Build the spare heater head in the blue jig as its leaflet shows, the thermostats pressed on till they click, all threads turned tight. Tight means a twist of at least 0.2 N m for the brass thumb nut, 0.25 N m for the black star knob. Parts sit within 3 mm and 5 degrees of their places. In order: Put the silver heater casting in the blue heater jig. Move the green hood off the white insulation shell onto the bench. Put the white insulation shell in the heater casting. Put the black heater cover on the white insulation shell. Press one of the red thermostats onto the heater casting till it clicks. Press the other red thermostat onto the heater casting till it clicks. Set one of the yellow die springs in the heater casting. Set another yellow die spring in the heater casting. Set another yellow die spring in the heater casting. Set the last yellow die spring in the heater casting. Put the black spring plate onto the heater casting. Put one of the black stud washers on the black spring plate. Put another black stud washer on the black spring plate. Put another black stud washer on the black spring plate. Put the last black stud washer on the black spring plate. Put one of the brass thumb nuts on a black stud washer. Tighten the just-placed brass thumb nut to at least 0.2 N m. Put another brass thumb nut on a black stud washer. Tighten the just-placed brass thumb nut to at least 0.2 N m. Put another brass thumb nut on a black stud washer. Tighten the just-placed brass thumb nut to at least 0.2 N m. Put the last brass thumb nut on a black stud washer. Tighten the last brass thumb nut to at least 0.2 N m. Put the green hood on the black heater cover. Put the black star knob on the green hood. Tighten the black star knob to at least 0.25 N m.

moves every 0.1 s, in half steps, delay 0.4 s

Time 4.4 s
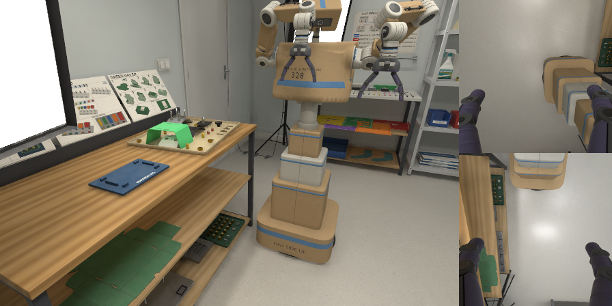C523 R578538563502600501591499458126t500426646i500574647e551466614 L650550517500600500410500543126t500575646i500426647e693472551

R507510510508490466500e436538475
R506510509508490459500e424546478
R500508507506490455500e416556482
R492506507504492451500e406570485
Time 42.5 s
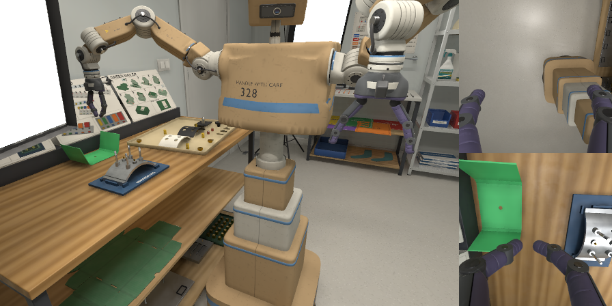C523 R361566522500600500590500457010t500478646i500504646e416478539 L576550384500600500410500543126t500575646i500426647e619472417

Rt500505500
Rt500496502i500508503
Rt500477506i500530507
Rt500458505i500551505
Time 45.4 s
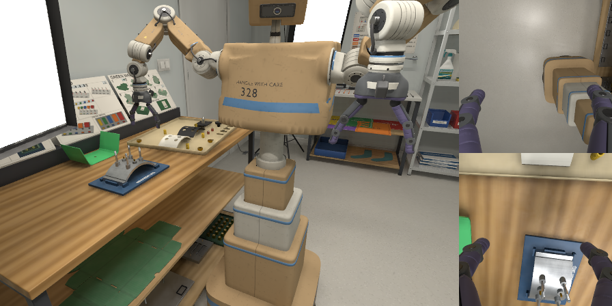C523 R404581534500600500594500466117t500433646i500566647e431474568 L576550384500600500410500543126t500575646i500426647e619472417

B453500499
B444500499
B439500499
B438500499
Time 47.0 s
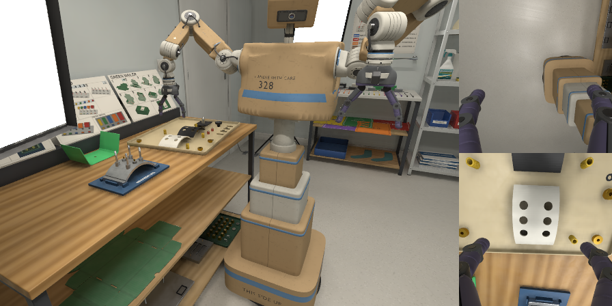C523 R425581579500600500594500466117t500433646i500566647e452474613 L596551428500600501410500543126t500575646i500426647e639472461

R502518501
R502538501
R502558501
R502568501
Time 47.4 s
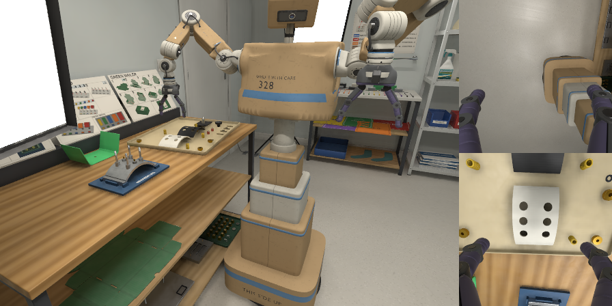C523 R425581580500600500594500466117t500433646i500566647e452474613 L596550428500600500410500543126t500575646i500426647e639472461

R503574502
R503570502
R503564502
R502554501
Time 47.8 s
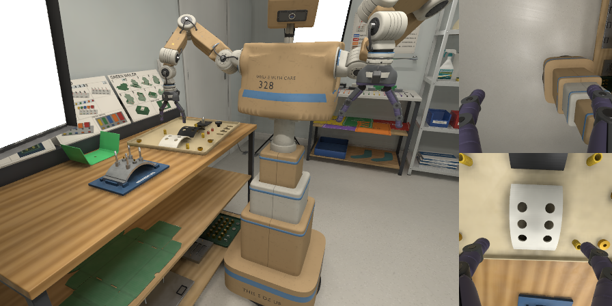C523 R425592579500600500594500466117t500433646i500566647e445482612 L596550428500600500410500543126t500575646i500426647e639472461

R502542501
R502530501
R504514501
hold
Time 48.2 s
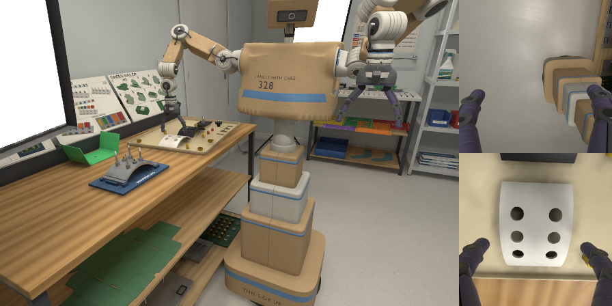C523 R425606580500600500594500466117t500433646i500566646e439492610 L596550428500600500410500543126t500575646i500426647e639472461

hold
hold
Rt500507500i500495500
hold
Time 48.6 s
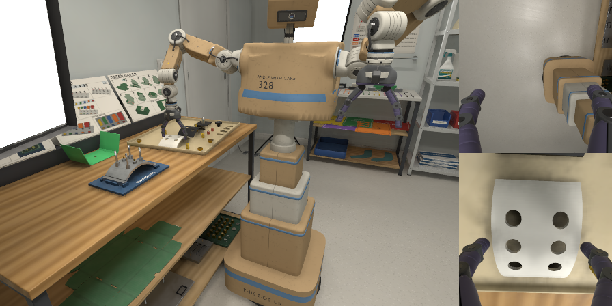C523 R425611580500600500594500466117t500433646i500566646e437495610 L596550428500600500410500543126t500575646i500426647e639472461

Ri500495500
Ri500495500
Ri500495500
Rt500498500i500498500
Rt500503501i500494501
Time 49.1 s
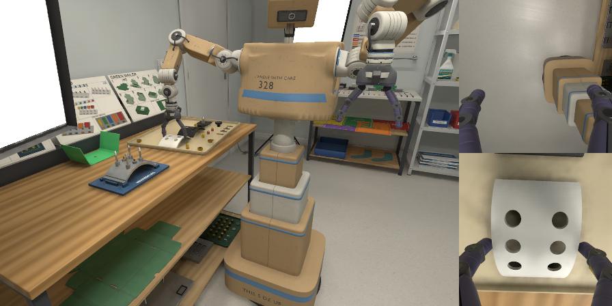C523 R425611580500600500594500466106t500439646i500562647e437495610 L596550428500600500410500543126t500575646i500426647e639472461

Rt500508502i500488502
Rt500511502i500485502
hold
R502494501t500512501i500483501
R502478501
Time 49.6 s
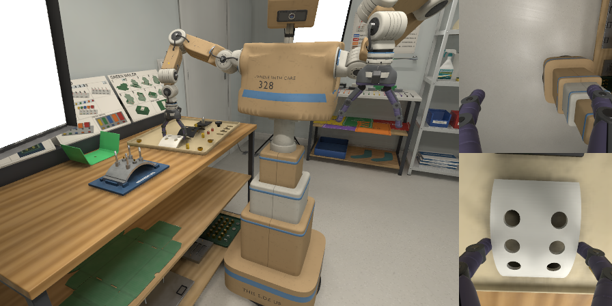C523 R425611580500600500594500466102t500439647i500558647e437495610 L596550428500600500410500543126t500575646i500426647e639472461

R502456501
R503426500
R501404498
R501390488
R499392474
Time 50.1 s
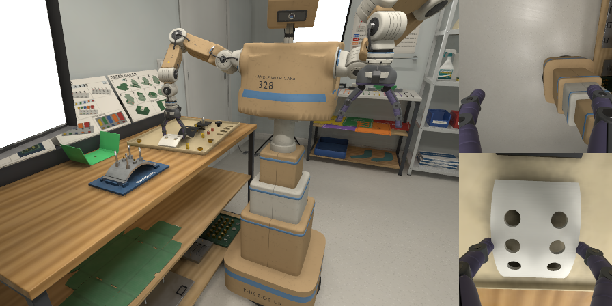C523 R425605580500600500594500466102t500440647i500558647e439492610 L596550428500600500410500543126t500575646i500426647e639472461

R493404450501502498500
R489426427501504498500
R485450406
R483470395498504499500e462500424
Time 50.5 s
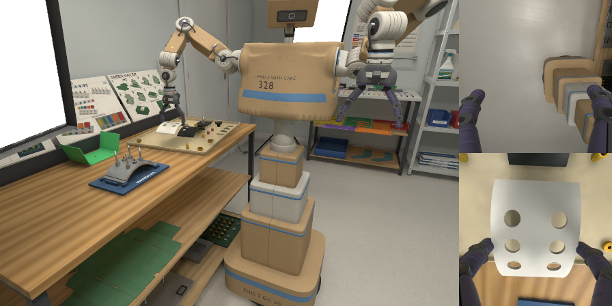C523 R424584576499600500594501466101t500440647i500558647e448479612 L596550428500600500410500543126t500575646i500426647e639472461

R484486391498506499500e461502411
R485494389498508499500e466502402
R485498389497506500500
R484496388499506502500
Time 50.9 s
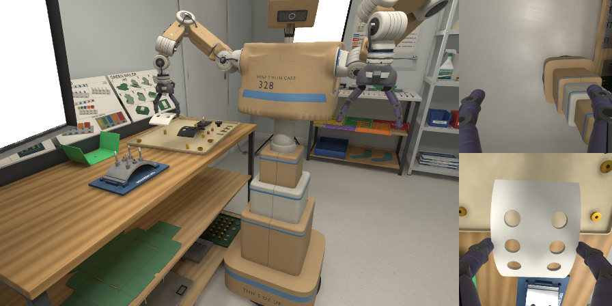C523 R421575556500600501593500463101t500440647i500558647e444476601 L596550428500600500410500543126t500575646i500426647e639472461

R484496391499504502500
R487498400497504500500
R490498420e494520431
R493496445496502502500e495518454
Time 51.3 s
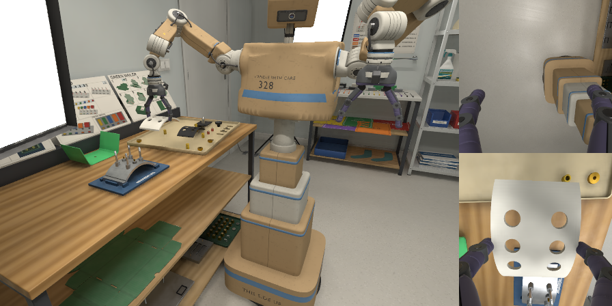C523 R417575533500600502591500458101t500440647i500558647e438476579 L596550428500600500410500543126t500575646i500426647e639472461

R496496472
hold
hold
hold
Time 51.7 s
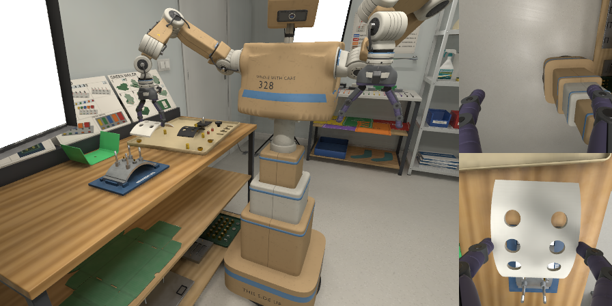C523 R415575519500600501590500457101t500440647i500558647e438478564 L596550428500600500410500543126t500575646i500426647e639472461

hold
hold
hold
R500496503
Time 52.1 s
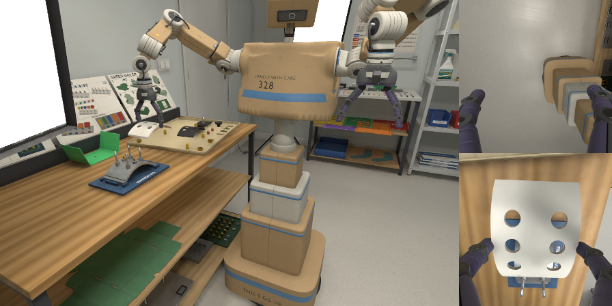C523 R415575518500600500590500457101t500440647i500558647e438479563 L596550428500600500410500543126t500575646i500426647e639472461

hold
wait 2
R503496502 B502500500
B508500500
R502496501 B517500501
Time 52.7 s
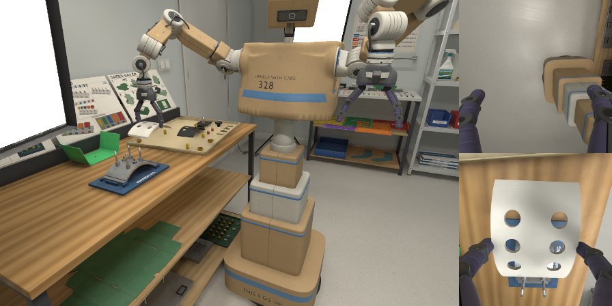C523 R414575518500600500590500457101t500440647i500558647e437479564 L596550428500600500410500543126t500575646i500426647e639472461

B526500501
B534499501
B538499502
B541499502
R504496505500502500500 B541500502
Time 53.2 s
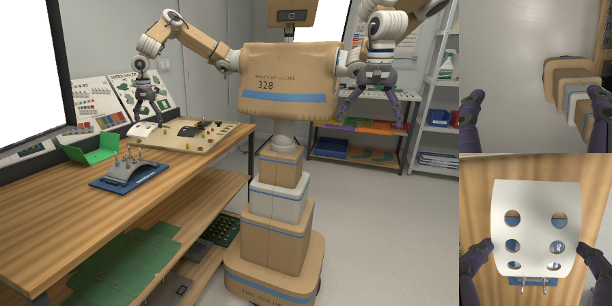C523 R413575514500600500590500457101t500440647i500558647e435479557 L594550424500600500410500543126t500575646i500426647e636472455

B538500502
B532500501
B526499501
B516499501
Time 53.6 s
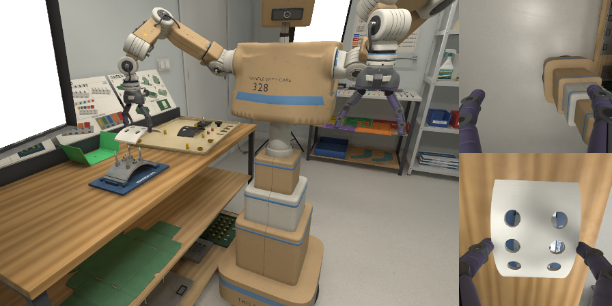C523 R405575498500600500590500457101t500440647i500558647e427479542 L587550410500600500410500543126t500575646i500426647e630472441

hold
hold
hold
hold
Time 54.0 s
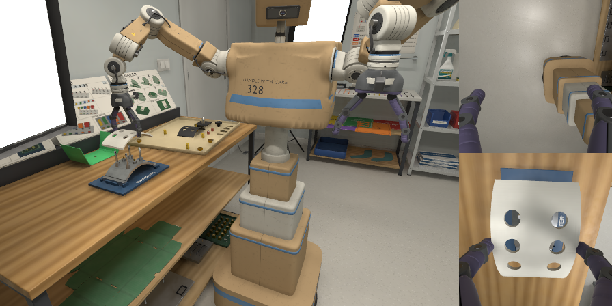C523 R400575486500600500590500457101t500440647i500558647e422478533 L582550398500600500409500542126t500575646i500426647e626472432

hold
hold
hold
hold
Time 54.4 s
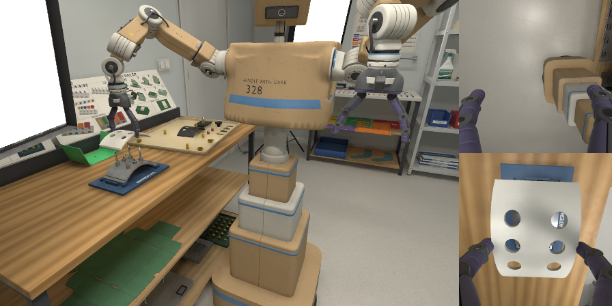C523 R400575486500600500590500457101t500440647i500558647e422479532 L582550398500600500409500542126t500575646i500426647e625472432

hold
hold
R502500501
R502512501
